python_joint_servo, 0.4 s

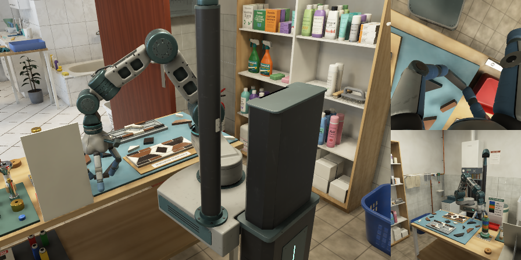R joints 28 -87 23 107 -3 50 -2, 392 254 907, -3 2 -100, 45 89 1, 48, tips 0 -34 157, 118 0 143, 0 33 157, -120 0 142. Torso joints 586. Base. Camera -563 653 1510, 68 -60 -42, -67 -74 -3
arm.servo_j([0.493, -1.521, 0.407, 1.860, -0.051, 0.870, -0.041])
arm.gripper.move(0.048)
arm.move_thumb(0.000, -0.034, 0.157)
arm.move_index(0.118, 0.000, 0.143)
arm.move_middle(0.000, 0.033, 0.157)
arm.move_ring(-0.120, 0.000, 0.142)
torso.move(0.586)
base.move(0.000, 0.000, 0.000)

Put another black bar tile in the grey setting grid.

arm.servo_j([0.539, -1.344, 0.434, 1.761, -0.050, 0.959, -0.345])
arm.gripper.move(0.033)
arm.move_thumb(0.000, -0.032, 0.157)
arm.move_index(0.115, 0.000, 0.145)
arm.move_middle(0.000, 0.030, 0.157)
arm.move_ring(-0.119, 0.000, 0.142)
